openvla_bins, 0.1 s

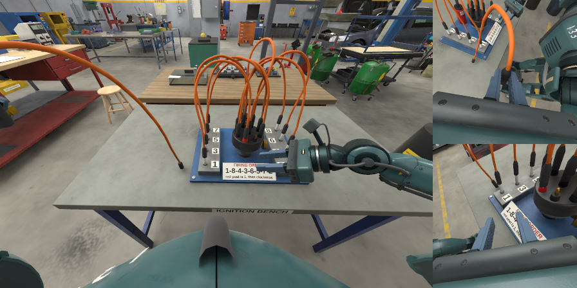R 134 51 419, -79 13 60, 41 -62 67, 40. L -288 -46 177, 73 41 54, 17 66 -73, 15. Base. Head 0 43. Camera 462, 0 -73 -68

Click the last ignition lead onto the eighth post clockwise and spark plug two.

128 128 128 128 128 128 92 128 128 128 128 128 128 0 128 128 128 128 128
